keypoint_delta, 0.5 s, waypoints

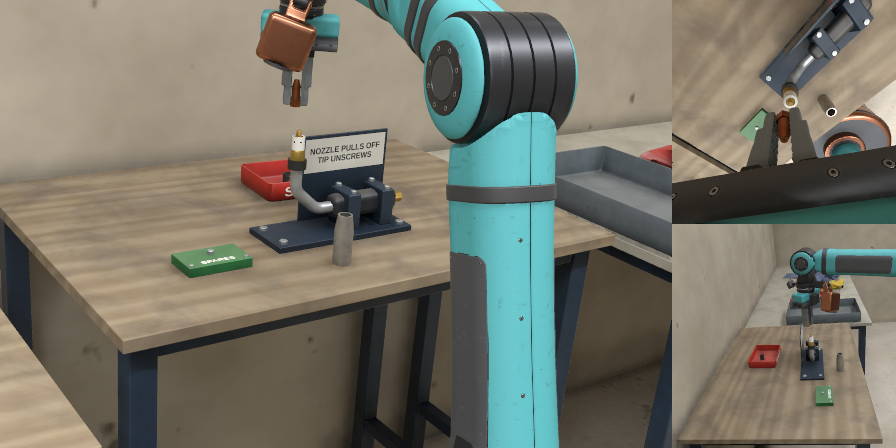R -36 327 1401, -1 100 0, 100 1 1, 14. Camera 1392, 3 35 94, 100 -7 0

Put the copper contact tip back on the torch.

R507522498516501498488500501
